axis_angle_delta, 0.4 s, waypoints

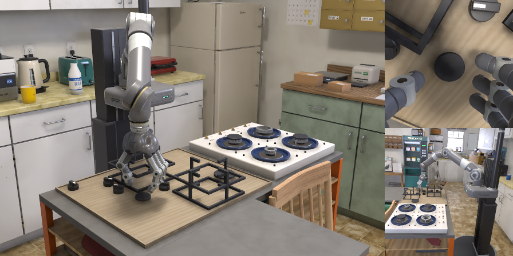R 615 -402 74, 0 0 -100, 87 50 1, 62, tips 0 -44 176, 30 41 178, 0 42 178, -30 41 178. Base. Camera 1625 -1164 645, -68 67 -30, 70 71 0

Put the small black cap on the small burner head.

position: 0.0 0.0 -4.3; gripper: 6.2; thumb: 0.0 0.0 0.0; middle: 0.0 0.0 0.0; ring: 0.0 -0.1 0.0
base: 0.0 0.0 0.0
